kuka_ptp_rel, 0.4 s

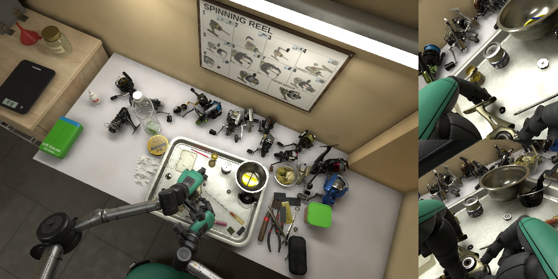R joints 55 29 -83 111 -12 -84 153, 525 9 31, 60 52 -61, 64 -77 -2, 4, tips 16 33 124, 16 60 125, 7 44 75, -10 40 66, -22 39 59. L joints 62 29 -65 97 29 -69 50, 575 34 26, 3 -2 -100, -98 21 -4, 82, tips 15 2 126, 23 -95 127, 6 -97 126, -10 -43 56, -22 -41 51. Torso joints 199. Base. Camera 399 -78 1039, 34 12 -93, 35 -94 0

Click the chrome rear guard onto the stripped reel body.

R: PTP_REL {A1 -0.11, A2 -0.29, A3 -0.06, A4 -0.39, A5 -0.16, A6 0.10, A7 0.07}
R: GRIP(4.2)
L: GRIP(67.6)
